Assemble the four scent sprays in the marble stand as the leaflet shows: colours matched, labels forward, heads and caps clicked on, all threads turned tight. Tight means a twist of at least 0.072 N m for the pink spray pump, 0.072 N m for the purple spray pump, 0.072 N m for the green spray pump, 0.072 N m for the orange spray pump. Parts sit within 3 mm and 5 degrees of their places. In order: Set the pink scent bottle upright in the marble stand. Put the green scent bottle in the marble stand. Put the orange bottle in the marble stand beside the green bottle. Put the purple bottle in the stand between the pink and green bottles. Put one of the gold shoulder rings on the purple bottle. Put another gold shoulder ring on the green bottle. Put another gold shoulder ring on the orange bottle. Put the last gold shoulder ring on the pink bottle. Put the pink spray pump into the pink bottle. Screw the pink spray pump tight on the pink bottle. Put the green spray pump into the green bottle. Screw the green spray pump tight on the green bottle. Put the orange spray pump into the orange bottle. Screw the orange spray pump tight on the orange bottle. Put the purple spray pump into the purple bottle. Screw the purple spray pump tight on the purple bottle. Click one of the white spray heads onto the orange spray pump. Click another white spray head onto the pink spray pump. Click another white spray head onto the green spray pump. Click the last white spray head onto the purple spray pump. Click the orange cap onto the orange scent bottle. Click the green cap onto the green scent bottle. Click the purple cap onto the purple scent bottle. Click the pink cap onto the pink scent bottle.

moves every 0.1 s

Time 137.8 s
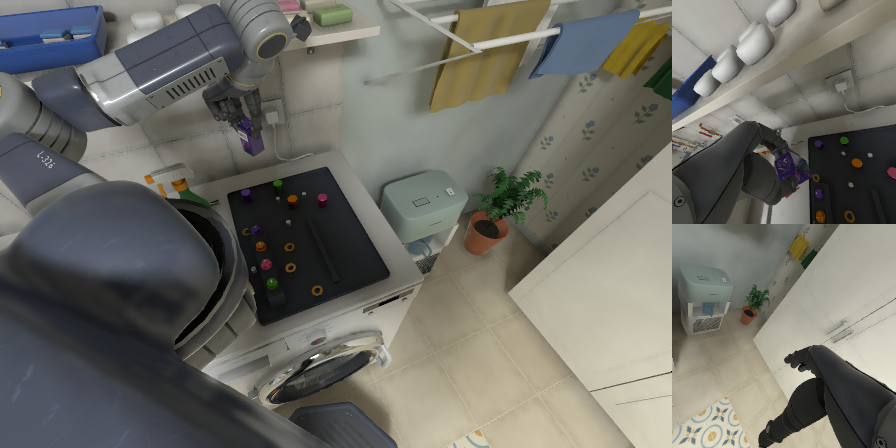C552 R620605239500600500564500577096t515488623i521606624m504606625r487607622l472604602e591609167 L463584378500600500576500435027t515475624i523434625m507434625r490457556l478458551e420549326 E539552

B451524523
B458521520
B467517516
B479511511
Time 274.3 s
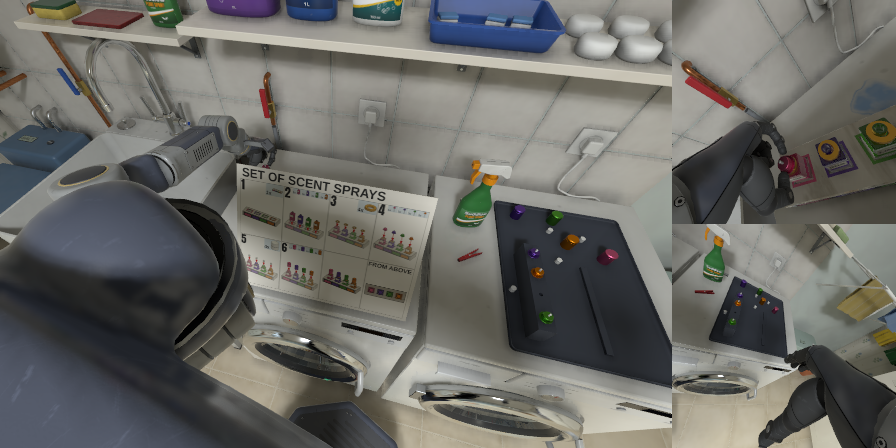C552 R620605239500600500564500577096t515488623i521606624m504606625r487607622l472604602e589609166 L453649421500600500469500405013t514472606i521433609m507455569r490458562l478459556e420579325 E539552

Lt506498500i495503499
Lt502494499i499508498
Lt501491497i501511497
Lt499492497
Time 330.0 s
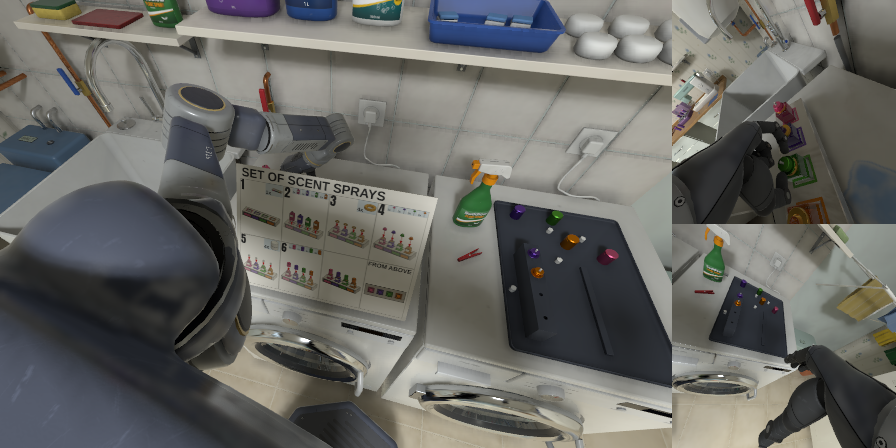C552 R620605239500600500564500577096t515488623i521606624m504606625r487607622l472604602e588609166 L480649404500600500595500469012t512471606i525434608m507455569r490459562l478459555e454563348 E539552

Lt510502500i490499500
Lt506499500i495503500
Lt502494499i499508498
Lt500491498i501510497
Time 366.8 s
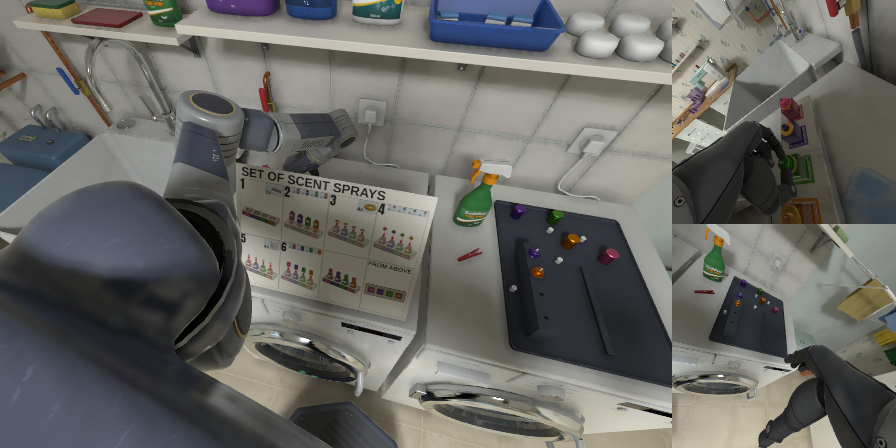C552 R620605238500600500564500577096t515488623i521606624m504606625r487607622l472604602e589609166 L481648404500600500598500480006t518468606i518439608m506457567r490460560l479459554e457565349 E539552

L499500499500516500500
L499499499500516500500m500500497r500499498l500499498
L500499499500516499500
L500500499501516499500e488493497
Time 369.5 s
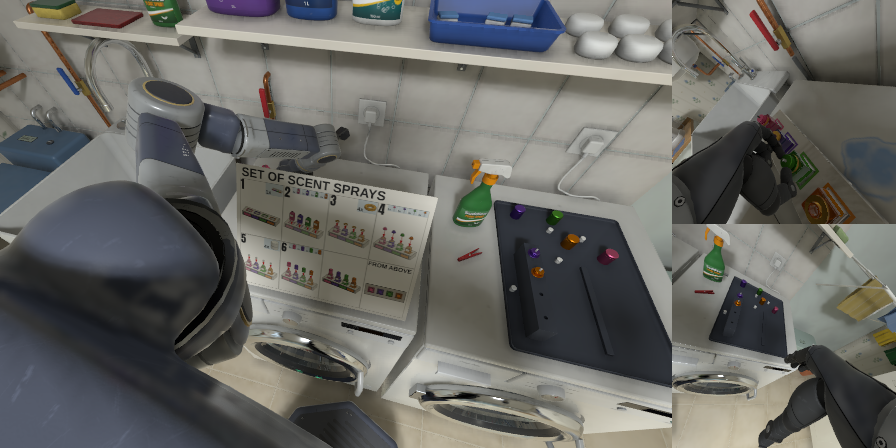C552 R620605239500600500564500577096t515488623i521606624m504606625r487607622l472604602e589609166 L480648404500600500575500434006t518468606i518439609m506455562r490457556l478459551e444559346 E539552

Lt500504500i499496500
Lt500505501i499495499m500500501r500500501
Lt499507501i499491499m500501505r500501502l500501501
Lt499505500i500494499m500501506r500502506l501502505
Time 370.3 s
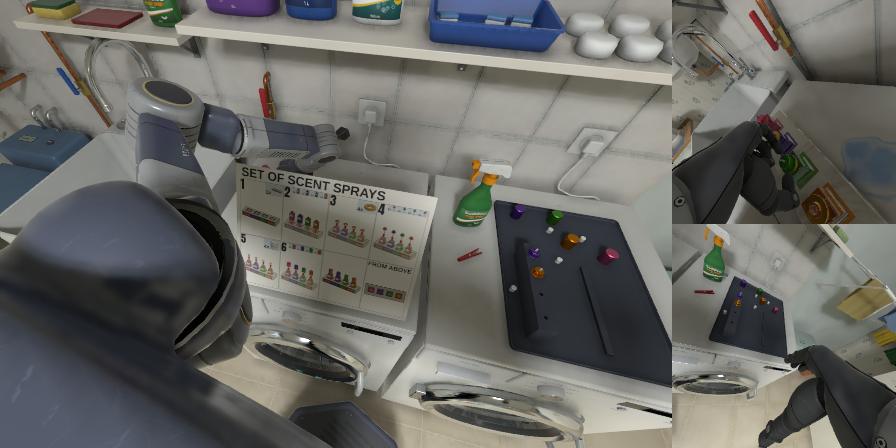C552 R620605239500600500564500577096t515488623i521606624m504606625r487607622l472604602e589609166 L480649403500600500575500433019t517477606i517429608m506456572r490461562l479461556e444559345 E539552

Ll500500502
Lr500499501
Lm500500501r500499501l500500502
Lr500499501
Lr500500501
Ll501500501
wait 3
L500498499
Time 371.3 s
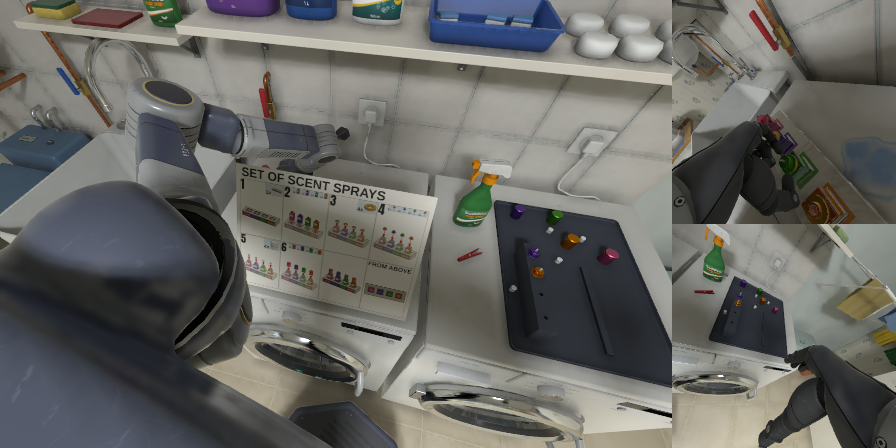C552 R620605239500600500564500577096t515488623i521606624m504606625r487607622l472604602e589609166 L480649403500600500575500433019t517477606i517429608m506457574r490460566l479461559e444559345 E539552

L500493500
L502486500500501500500
L506478499500502499500
L511472496500503499500
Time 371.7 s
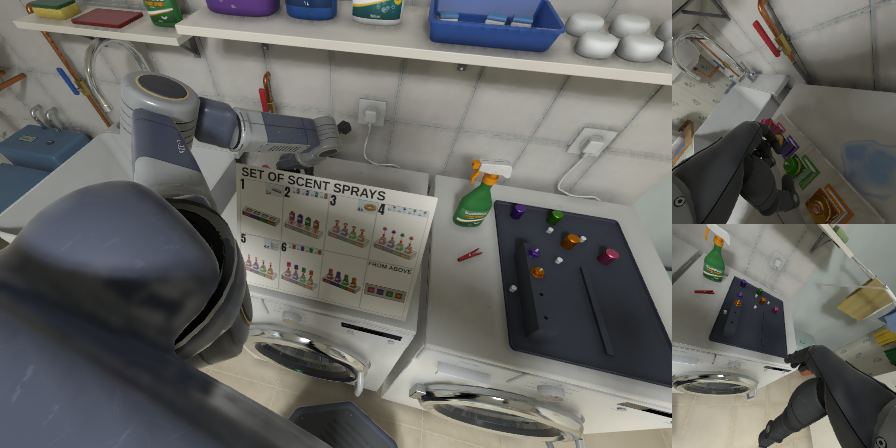C552 R620605239500600500564500577096t515488623i521606624m504606625r487607622l472604602e589609166 L482643404500600500574500432019t517477606i517429608m506457574r490460566l479461559e443557345 E539552

L522467494500506500500e508479502
L534468493500509500500
L542472491500511500500
L545478490500511500500
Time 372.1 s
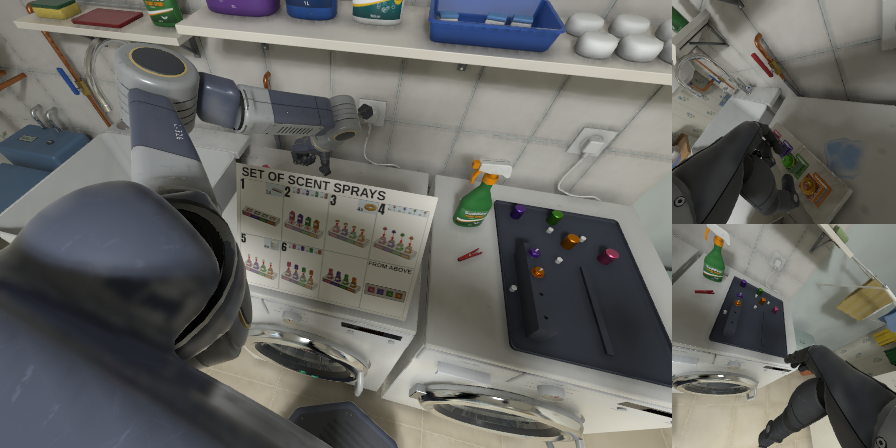C552 R620605239500600500564500577096t515488623i521606624m504606625r487607622l472604602e589609166 L495630401500600500565500424019t517477606i517429608m506457574r490460566l479461559e448549346 E539552

L547482490500512500500e524491506
L548484490500513500500e527492506
L548486488500513500500e526495505
L547488485500513500500e526496504
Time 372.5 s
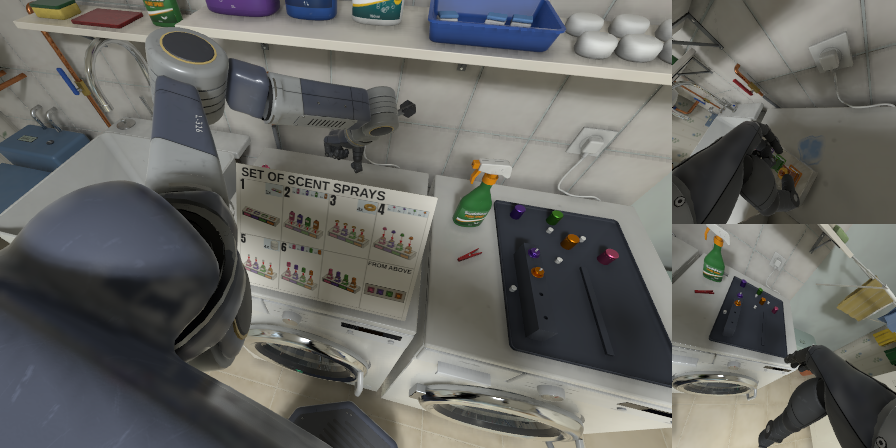C552 R620605239500600500564500577096t515488623i521606624m504606625r487607622l472604602e589609166 L516623396500600500549500413019t517477606i517429608m506457574r490460566l479461559e459546348 E539552

L546489482500513500500e526496503
L546490479500513500500e526497502
L545491476500513500500e525498501
L544492474500513499500e526498500
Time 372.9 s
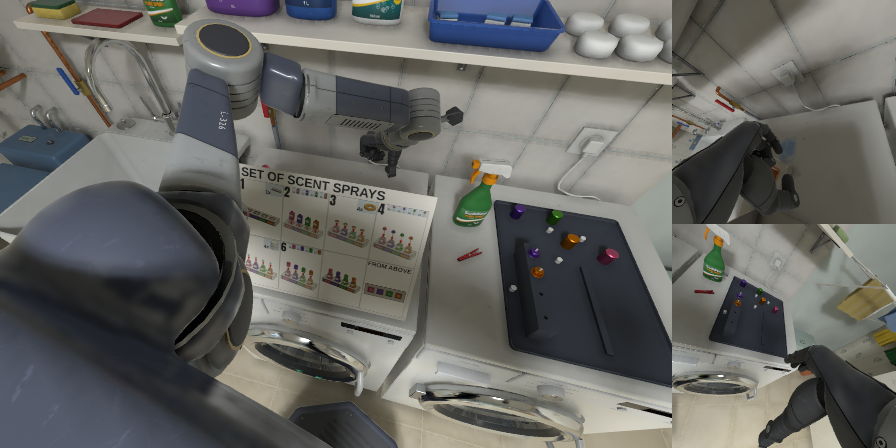C552 R620605238500600500564500577096t515488623i521606624m504606625r487607622l472604602e588609166 L537618387500600500531500405019t517477606i517429608m506457574r490460566l479461559e470544349 E539552

L542492472500514499500
L541493470500514500500
L540494469500513500500e527501498
L539494467500512500500e528498496
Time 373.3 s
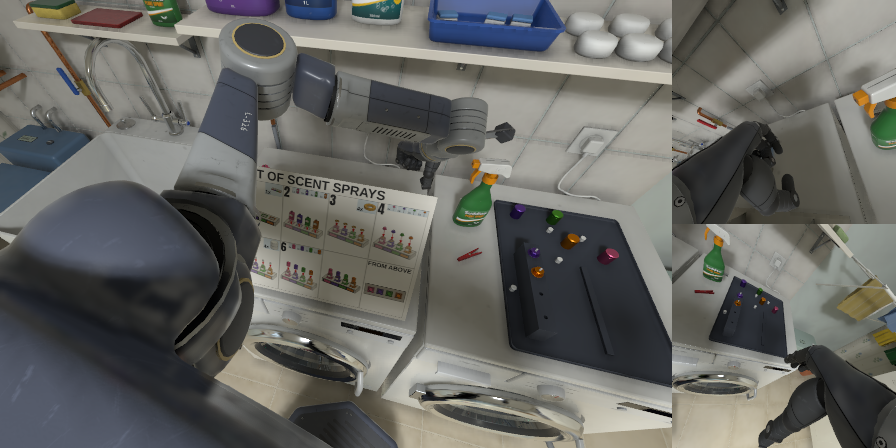C552 R620605238500600500564500577096t515488623i521606624m504606625r487607622l472604602e588609166 L555616374500600500511500401019t517477606i517429608m506457574r490460566l479461559e482544349 E539552

L538495466500512500500e528499495
L537495465500513500500e528501494
L536495465500513499500e527501493
L536496464500513499500e528501491
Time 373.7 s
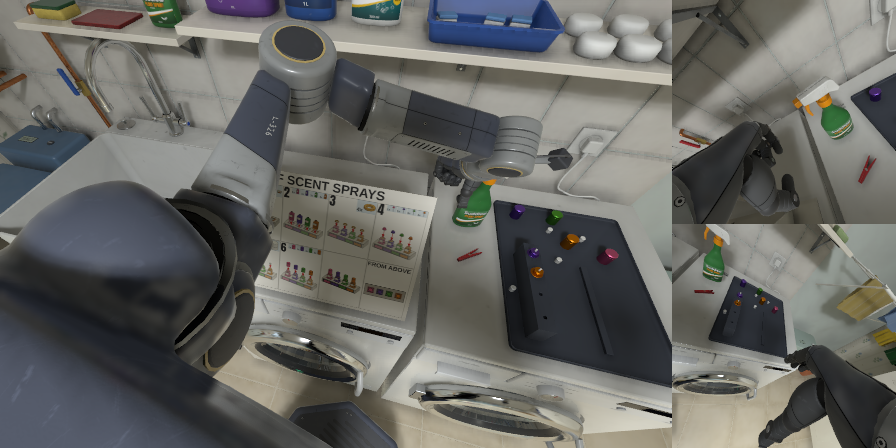C552 R620605238500600500564500577096t515488623i521606624m504606625r487607622l472604602e588609167 L572614359500600500492500400019t517477606i517429608m506457574r490460566l479461559e494544346 E539552

L535496464500512500500e530501489
L534496464500512500500e527502489
L530496467500511499500e525503489
L524497472500509499500e520502490
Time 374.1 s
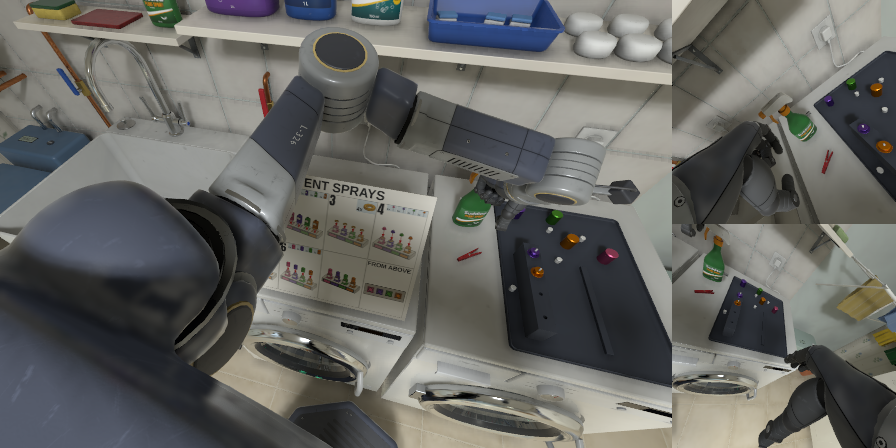C552 R620605239500600500564500577096t515488623i521606624m504606625r487607622l472604602e588609167 L587612344500600501474501403019t517477606i517429608m506457574r490460566l479461559e506544341 E539552

L517498480500507500500
L511498486500505500500
L505499493
hold
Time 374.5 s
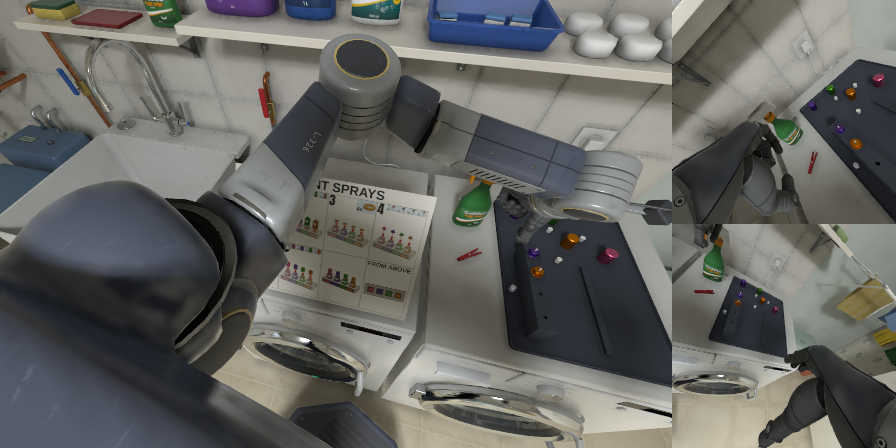C552 R620605239500600500564500577096t515488623i521606624m504606625r487607622l472604602e588609167 L593612337500600501466501406019t517477606i517429608m506457574r490460566l479461559e511545338 E539552

hold
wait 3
L497500500
hold
hold
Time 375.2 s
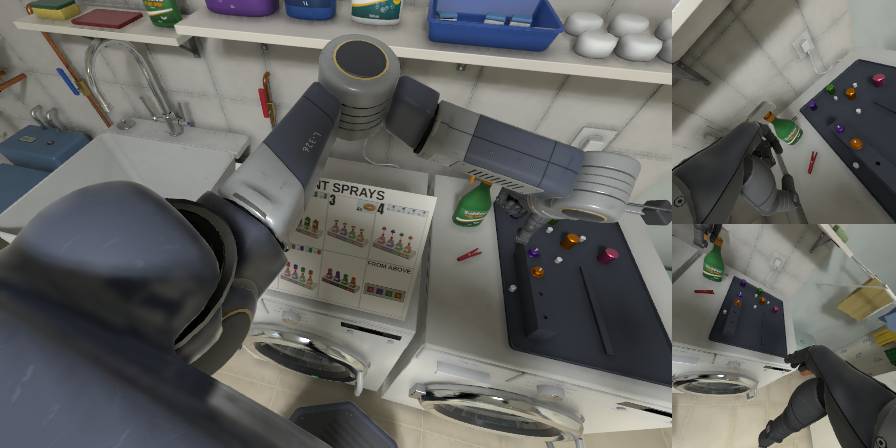C552 R620605239500600500564500577096t515488623i521606624m504606625r487607622l472604602e588609167 L593612337500600501467501406019t517477606i517429608m506457574r490460566l479461559e511545338 E539552

hold
B502495500
B507484500
B513471500
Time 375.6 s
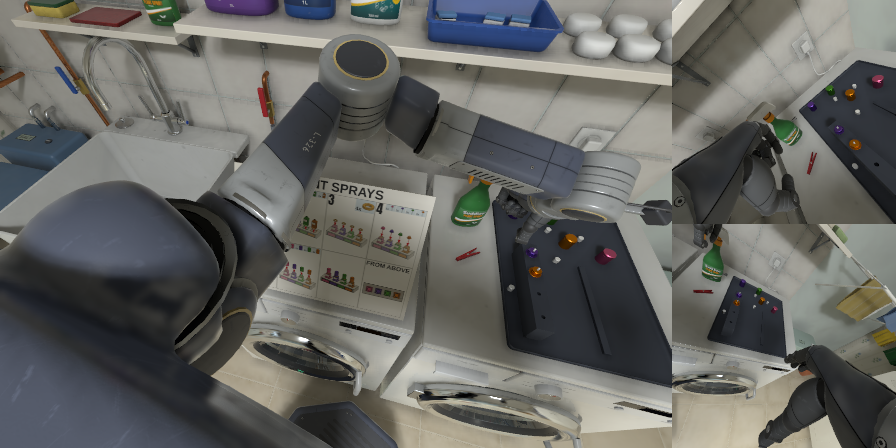C552 R621604238501600500564500577096t515488623i521606624m504606625r487607622l472604602e590609166 L593611337501600500467501406019t517477606i517429608m506457574r490460566l479461559e513545338 E539552

B516465499
B515467499
B509479499
hold
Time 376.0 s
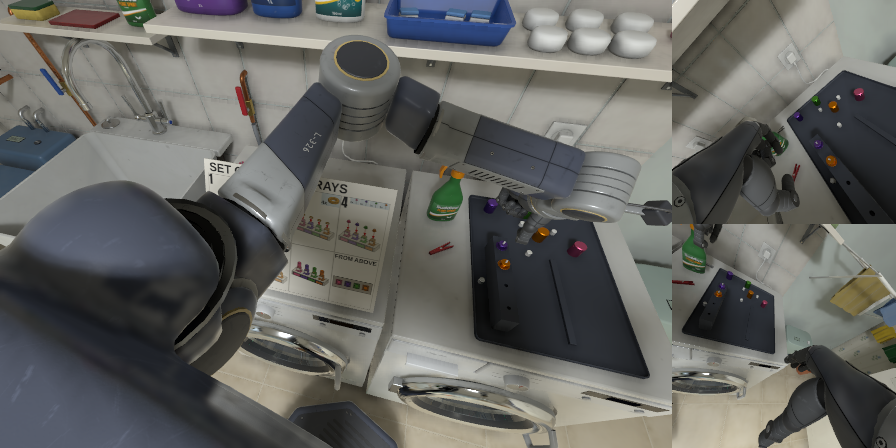C551 R619606239499600500564501577096t515488623i521606624m504606625r487607622l472604602e585609167 L592613338499600501467500406019t517477606i517429608m506457574r490460566l479461559e507545339 E539552

hold
hold
hold
hold
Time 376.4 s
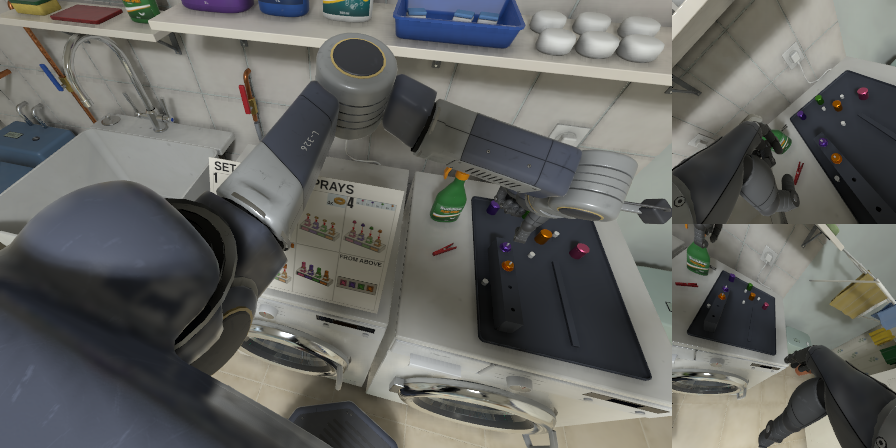C552 R620604238501600500564500577096t515488623i521606624m504606625r487607622l472604602e591609166 L593611337501600500467501406019t517477606i517429608m506457574r490460566l479461559e513545338 E539552

hold
hold
hold
hold
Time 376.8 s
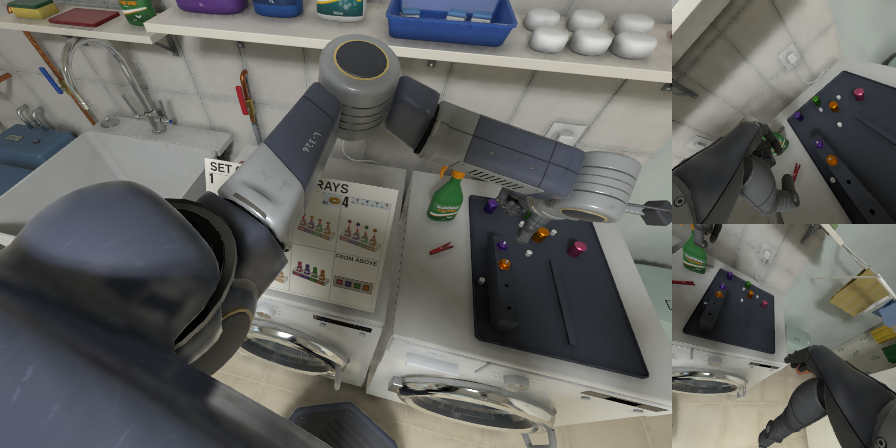C552 R620605239500600500564500577096t515488623i521606624m504606625r487607622l472604602e587609167 L592612337500600501467501406019t517477606i517429608m506457574r490460566l479461559e510545339 E539552

hold
L503506500500501500500
L508515501
L511522502500502500500
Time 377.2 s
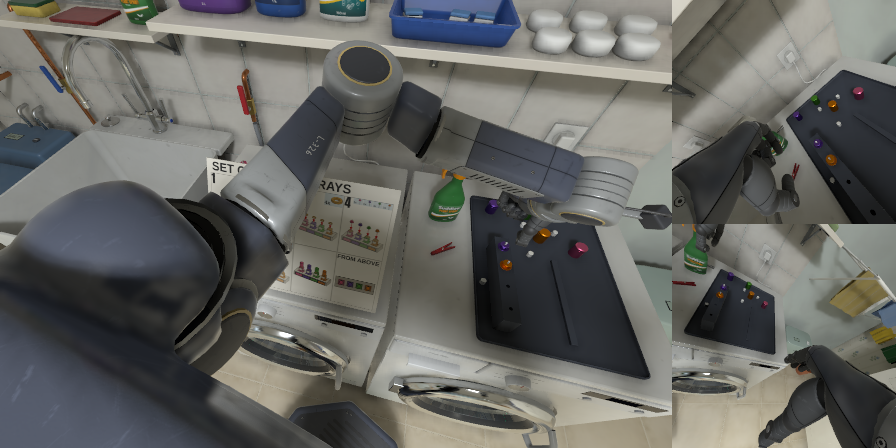C552 R620605239500600500564500577096t515488623i521606624m504606625r487607622l472604602e588609167 L594615338500600500466500406019t517477606i517429608m506457574r490460566l479461559e512547338 E539552

L513526504500504500500
L515532504500505500500e511519494
L516536504500506499500e514521492
L515536502500506499500e511524492
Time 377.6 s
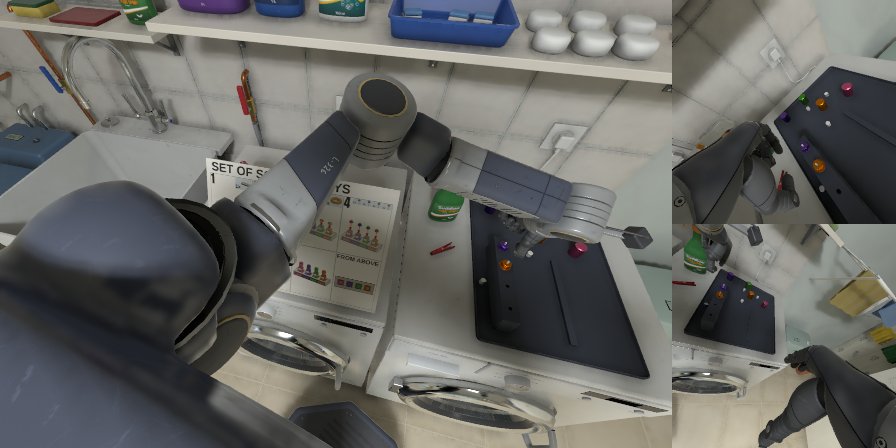C552 R620605239500600500564500577096t515488623i521606624m504606625r487607622l472604602e588609167 L602629339499600500459500409019t517477606i517429608m506457574r490460566l479461559e517556335 E539552

L512534501501506499500e511523492
L508529501501504499500e508519493
L503522500500502499500e505514495
L500515500e502510497
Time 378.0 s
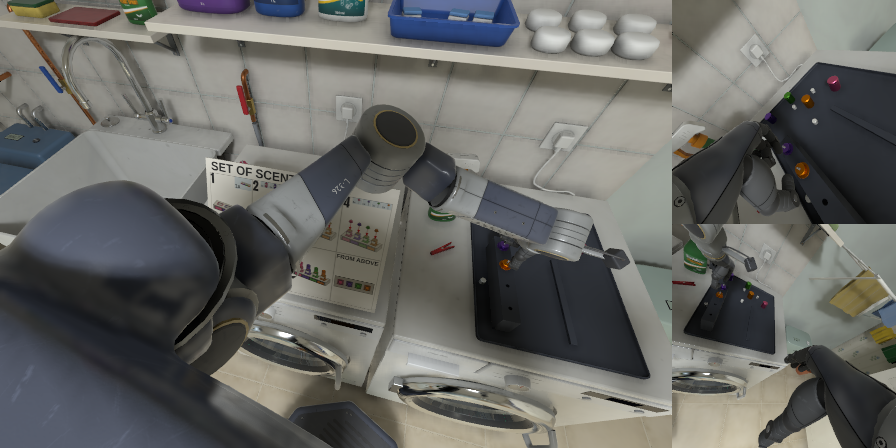C552 R620605239500600500564500577096t515488623i521606624m504606625r487607622l472604602e588609167 L606642340500600500454500411019t517477606i517429608m506457574r490460566l479461559e520564333 E539552

L499509500500501500500e501507498
Le500503499
hold
hold
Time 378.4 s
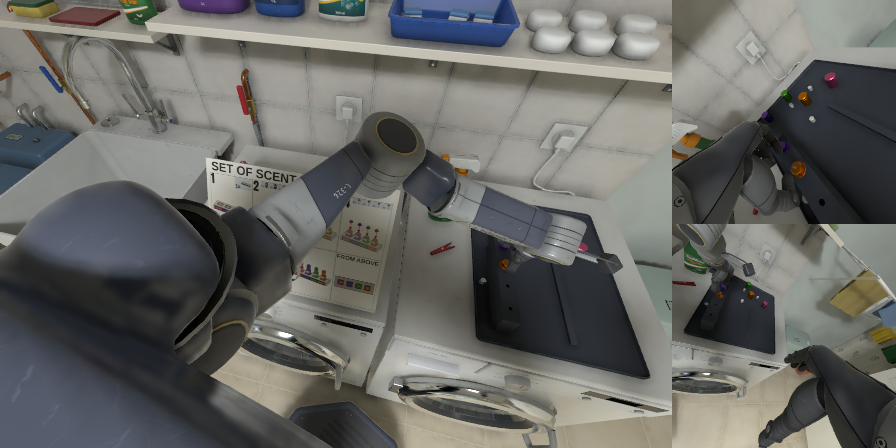C552 R620605239500600500564500577096t515488623i521606624m504606625r487607622l472604602e588609167 L606644340500600500453500412019t517477606i517429608m506457574r490460566l479461559e521565332 E539552

hold
hold
L498501500500502499500
L499502500500505499500
L499504500500507500500
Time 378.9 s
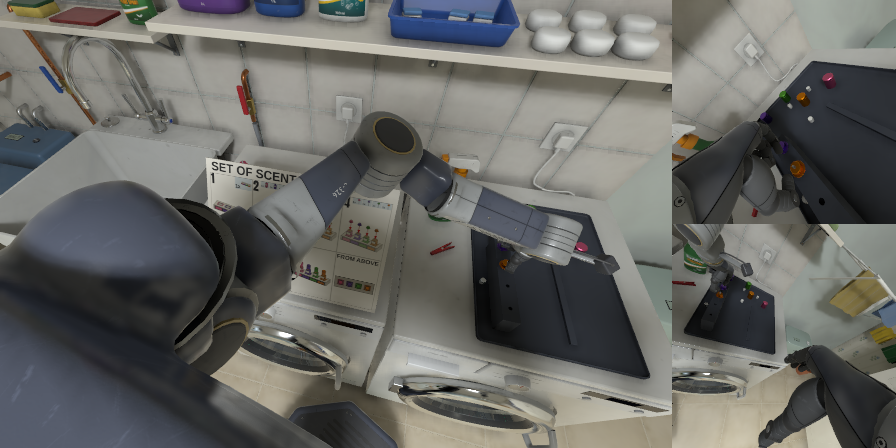C552 R620605239500600500564500577096t515488623i521606624m504606625r487607622l472604602e588609167 L606645340500600500450501414019t517477606i517429608m506457574r490460566l479461559e520566333 E539552

L499506500500509500500
L499511501500509500500
L499514501500507500500
L499514500500504500500e501506498
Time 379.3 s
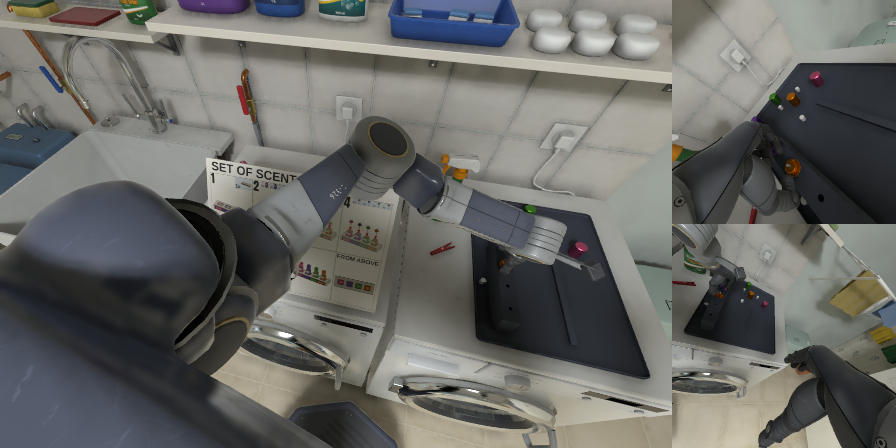C552 R620605239500600500564500577096t515488623i521606624m504606625r487607622l472604602e588609167 L606650340500600500439500420019t517477606i517429608m506457574r490460566l479461559e518568334 E539552

L498512500
L499508499
L499504500
L498502500
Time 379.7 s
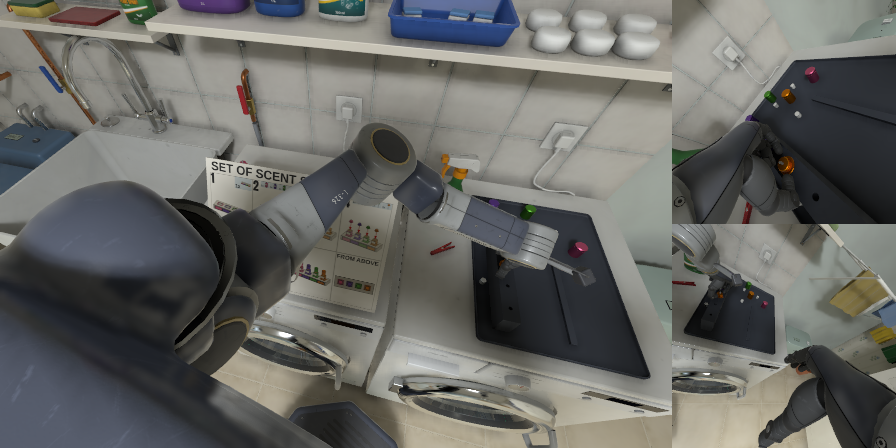C552 R620605239500600500564500577096t515488623i521606624m504606625r487607622l472604602e588609167 L606654340500600500438500421019t517477606i517429608m506457574r490460566l479461559e519570333 E539552

hold
hold
hold
Lt500495500i500505500
hold
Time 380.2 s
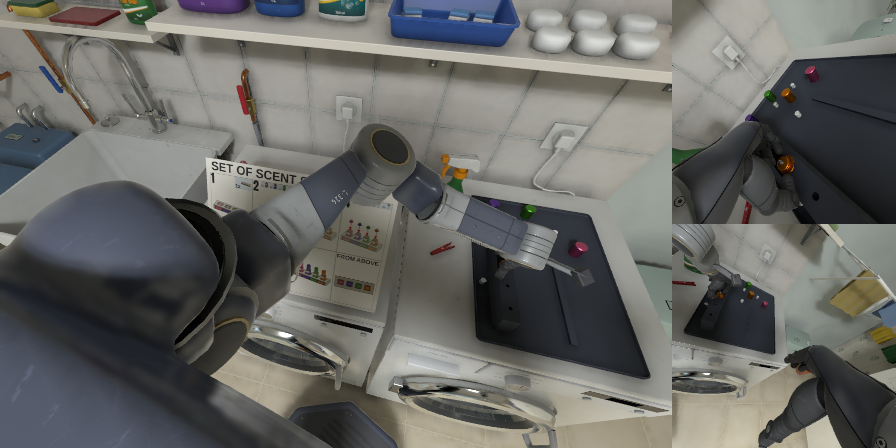C552 R620605239500600500564500577096t515488623i521606624m504606625r487607622l472604602e588609167 L606654340500600500438500421018t517476606i517430608m506457574r490460566l479461559e519570333 E539552

Li500505500
Li501505500
Li501505500
Lt501498500i501505500
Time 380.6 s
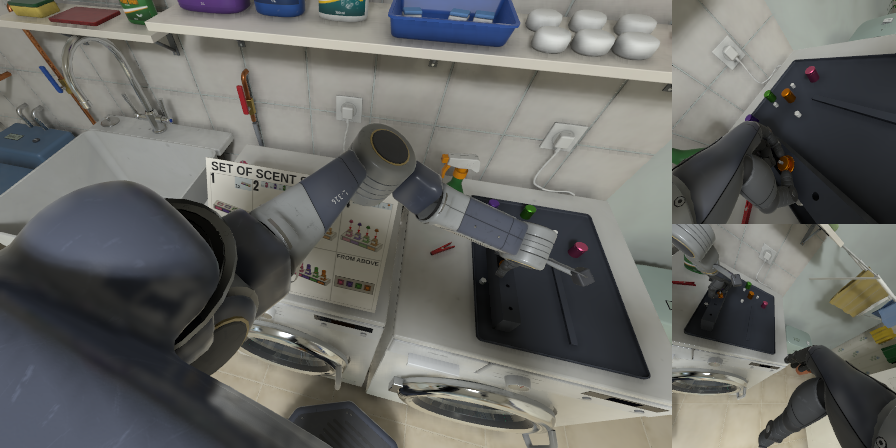C552 R620605239500600500564500577096t515488623i521606624m504606625r487607622l472604602e588609167 L606654340500600500438500421010t517472606i518437608m506457574r490460566l479461559e519570333 E539552

Lt501497500i500501500
Lt500499499i500502498
Lt500497498i500504497m500500498r500499498l500500499
Lt500495497i501507496m500500497r500500497l500500497
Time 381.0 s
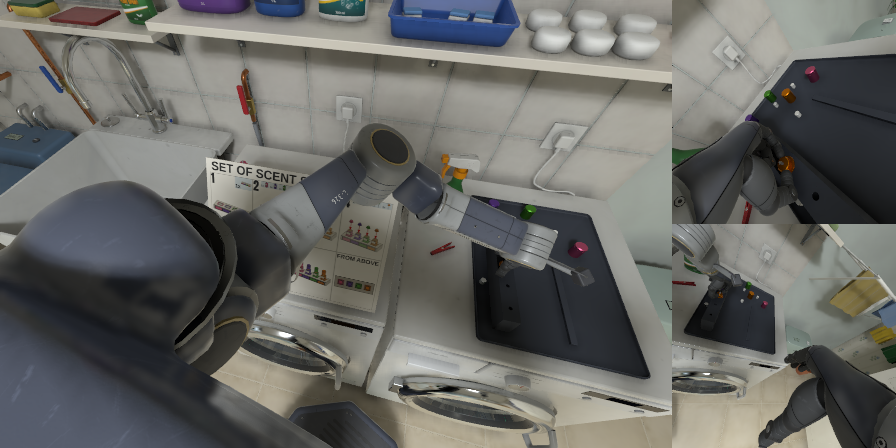C552 R620605239500600500564500577096t515488623i521606624m504606625r487607622l472604602e588609167 L606654340500600500439500421009t517471606i518437608m506457574r490460565l479461559e519570333 E539552

Lm500500497
Li501508497m500500497r500500497
L499497500m500500497r500500497l501499498
L499493500m500500497l501499498
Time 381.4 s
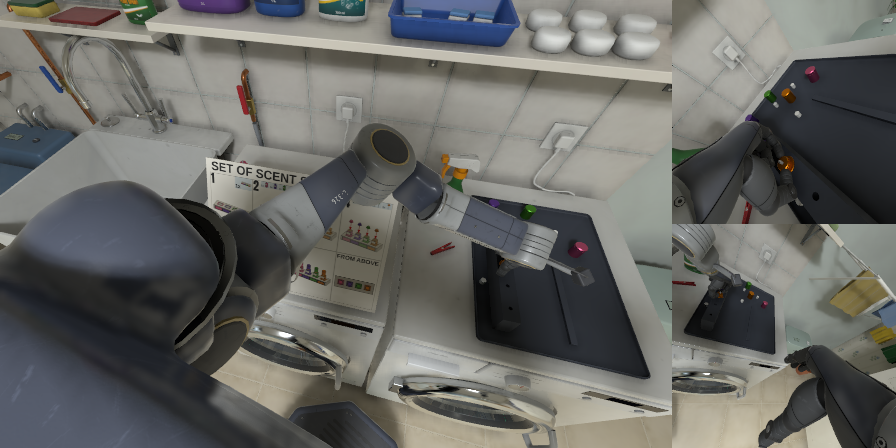C552 R620605239500600500564500577096t515488623i521606624m504606625r487607622l472604602e588609167 L606654340500600500438500421008t517470606i518437609m506456570r491460562l479460556e519570333 E539552

L499485499i502509496m500500497r500500497l500499498
L498477499
L498467500m500500497r500499497l500500498e497480505
L497459501e496476506
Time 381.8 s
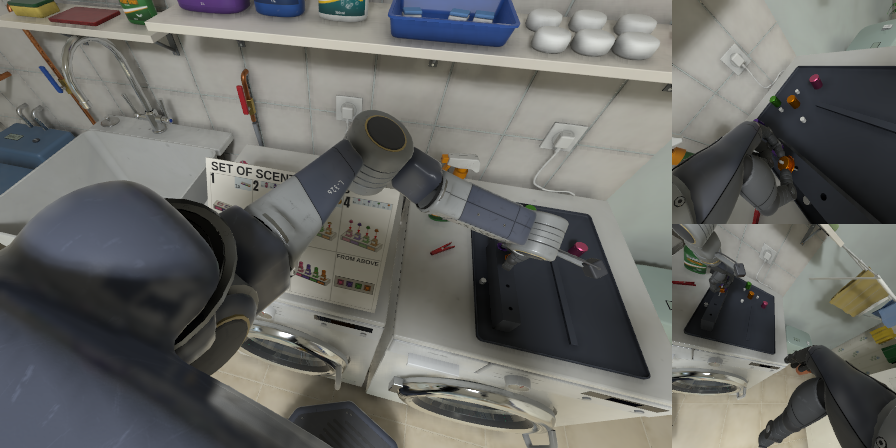C552 R620605238500600500564500577096t515488623i521606624m504606625r487607622l472604602e588609166 L606645340500600501438500421008t517470606i518437609m506456567r491460559l479459554e517565335 E539552

L493453503500497500500t500496498m500500497l500499498e492474508
L485452506500493500500m500499498r499499499l500499498e486473509
L476454512500489500500e482471510
L469459516499485500500e480475510
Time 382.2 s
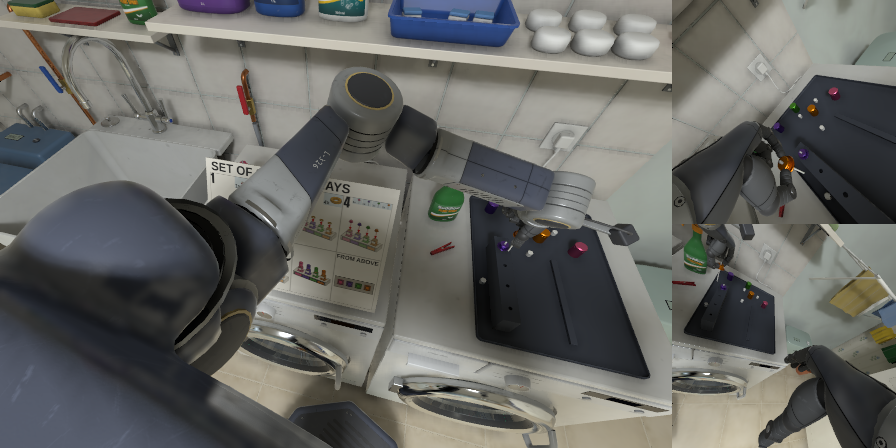C552 R620605239500600500564500577096t515488623i521606624m504606625r487607622l472604602e588609167 L600624343500600501446501416008t517470606i518437609m506456564r490459557l478458551e511552339 E539552

L463465519499482500500m500499499r500499499e479477509
L459471521500480500500e476481509
L456476522500480501500e475483508
L454481523500479501500e473486508
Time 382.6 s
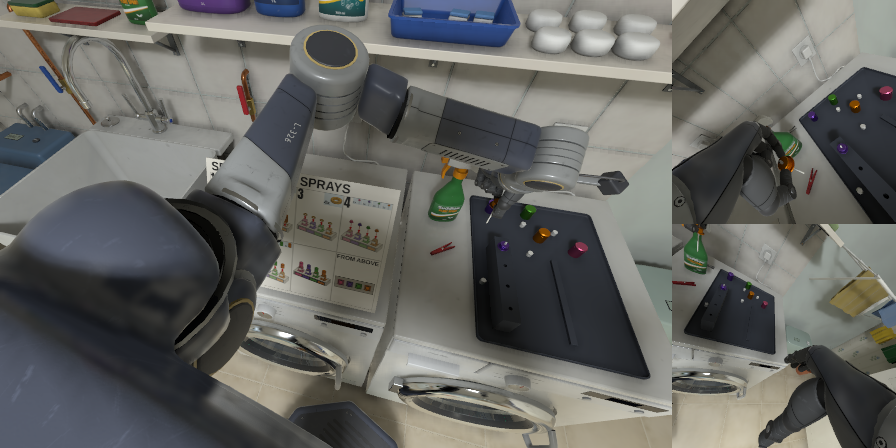C552 R620605238500600500564500577096t515488623i521606624m504606625r487607622l472604602e588609166 L584611352500600501472501404009t517470606i518437609m506455563r490458556l478458551e501543343 E539552

L452486523500479500500e473488507
L450491523500480500500e470491507
L449496522499480500500e470493506
L449499522499480500500e471496505
